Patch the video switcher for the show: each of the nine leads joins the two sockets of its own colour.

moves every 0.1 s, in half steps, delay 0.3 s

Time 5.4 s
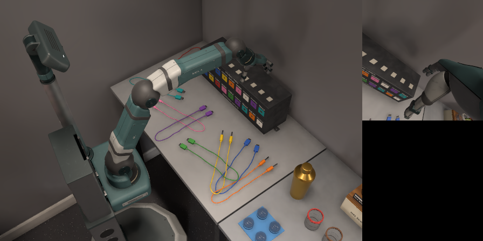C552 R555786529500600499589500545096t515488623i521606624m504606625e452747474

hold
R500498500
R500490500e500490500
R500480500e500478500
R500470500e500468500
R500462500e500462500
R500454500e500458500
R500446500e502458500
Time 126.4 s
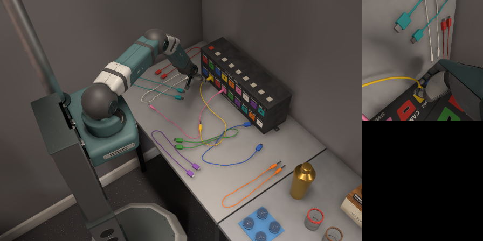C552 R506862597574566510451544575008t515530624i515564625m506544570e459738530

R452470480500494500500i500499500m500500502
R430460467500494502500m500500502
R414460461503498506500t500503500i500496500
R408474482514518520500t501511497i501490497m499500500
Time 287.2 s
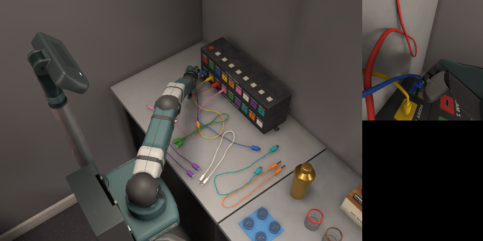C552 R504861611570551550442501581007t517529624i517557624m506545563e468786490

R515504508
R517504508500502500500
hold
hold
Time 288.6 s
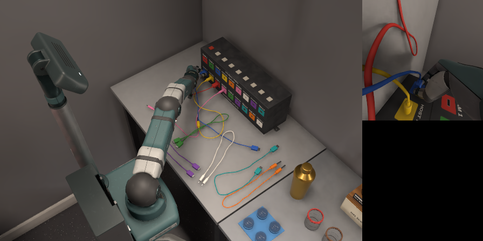C552 R504861612571551549442502581006t518531624i516559625m506545563e468787490

R502500496t500498500i500500499
Rt500495500i500501499
R502500498t500493500i500502499
Rt499492500i500505500m500498503
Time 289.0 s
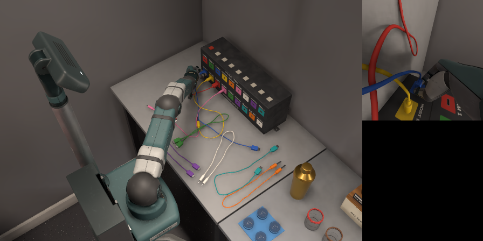C552 R504861611571551550442502581007t517532624i515562625m506545563e468785490

R500500500t499495500i500506500m500499503
Rt498498501m500499508
R494498497
R478488483500498500500m500500506
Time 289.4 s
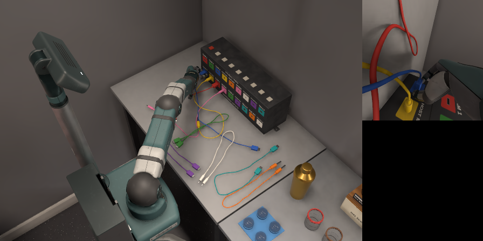C552 R505861611571551549442501581016t517524624i515567625m506544565e468785490

R456474468500496500500i500499500m500499503
R433462453500494502500m500500502
R425462442501496510500m500500502
R441472438506510531500
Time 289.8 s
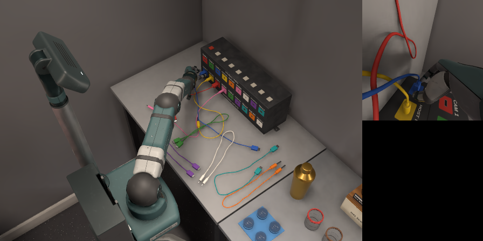C552 R501860609570551550441501581018t515524625i515570625m506543572e467782489

R466484437511524556500
R484496439515534573500
R492502440516538579500
R494504441518540581500
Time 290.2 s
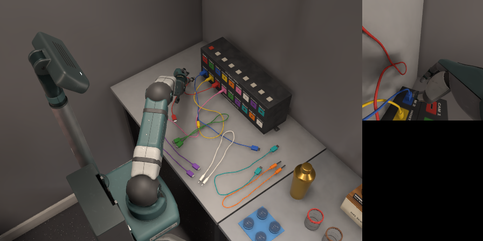C552 R486853595560563550447485583017t515524625i515569625m507543574e462759484

R494504439519540583500
R492506436519540583500
R494506437520540581500
R494508439520540581500
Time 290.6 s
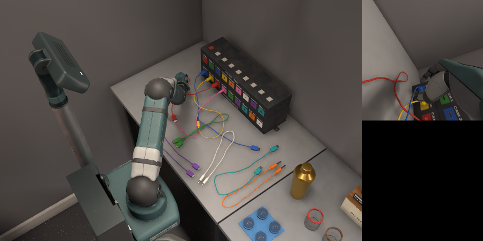C552 R483855582529584546493454588017t515524625i515569625m507543574e463752480

R494510437522538581500
R492512436522538581500
R492512436522536581500
R490514436524536582500
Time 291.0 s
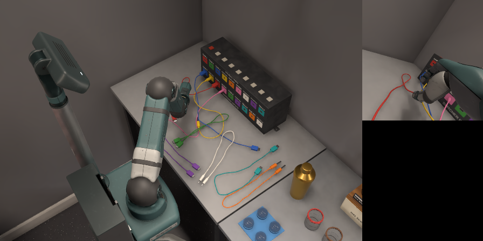C552 R480856570496584555541451577017t515524625i515569625m507543574e465749478

R490514438524534580500
R493512449518526565500
R493510463512518548500
R496504481509510527500
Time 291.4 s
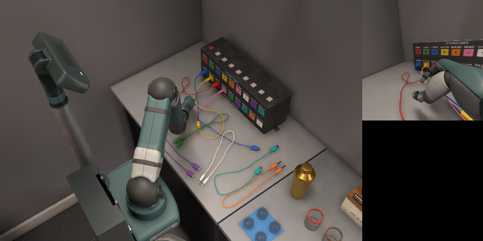C552 R477858557468561572581478554017t515524625i515569625m507543574e466749478

R499502496
hold
hold
R488510496498498500500t500501500i500501501
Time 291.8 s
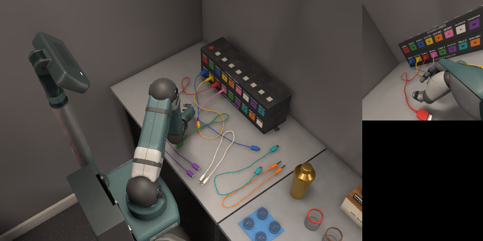C552 R476858551461543581590500543017t515524625i515569625m507543574e467752479

R477524493498496500500t500505499i500498500m500500499
R467534492500494500500t500502500m500500501
R465536491502494500500t500505499i500496499m500501500
R471542492500494500500t500499500i500501500
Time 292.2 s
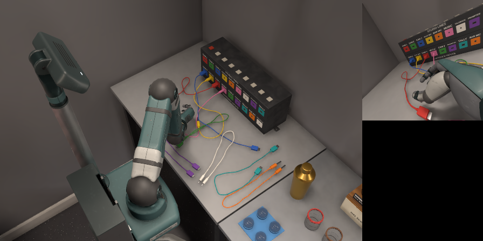C552 R473861550460544580590500544016t515525625i515570626m507543574e466754481

R480546495i499500500
R491534493m500500501
R500518488i500499500
R501506490
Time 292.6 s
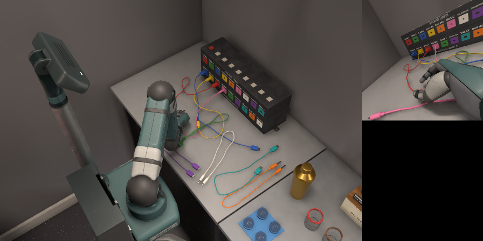C552 R467870549457544579588500548014t515527624i515568625m507544574e464762485

hold
hold
Rt499504500i500496500
hold
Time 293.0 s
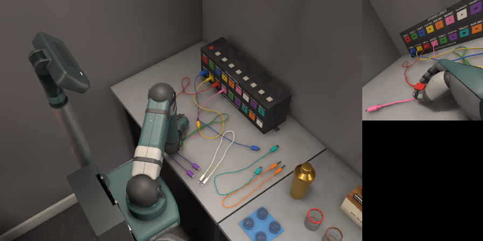C552 R467872547457544579588500548014t516526624i515567625m507544575e464764486

Rt499504500
Rt500504500i500496500
Rt500504500
Rt500501500i500499500
